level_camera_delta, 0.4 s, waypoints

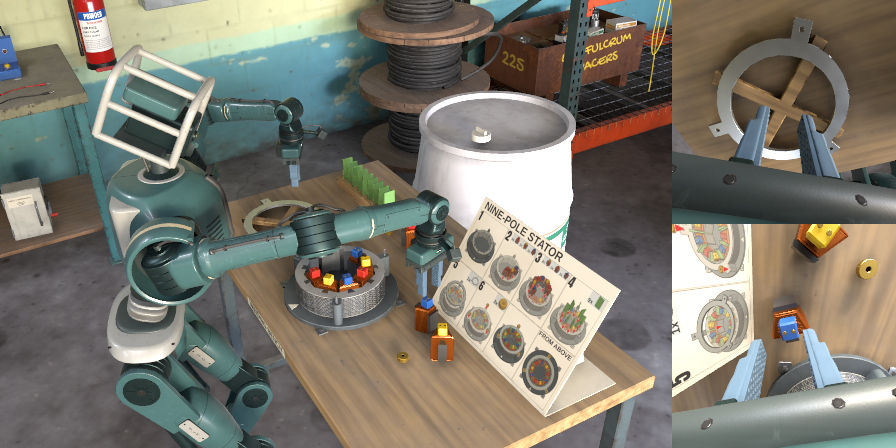R 161 1005 1329, 0 100 0, -72 0 -69, 39. L -165 979 1820, 0 100 -1, -6 -1 -100, 30. Base. Camera 1130, -3 53 85, 100 5 0

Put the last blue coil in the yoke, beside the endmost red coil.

R496542497500500500500 L500500500
